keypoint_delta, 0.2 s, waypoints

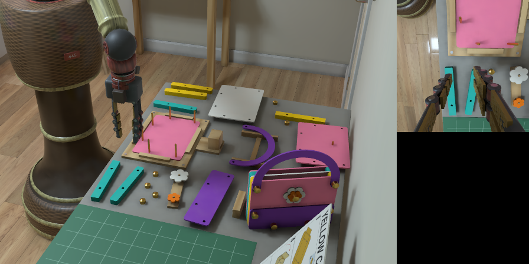R -203 847 1216, -1 100 1, 97 1 -23, 42. Base. Camera 973, 0 57 82, 100 0 0

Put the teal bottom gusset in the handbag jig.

R498500499 B516452499
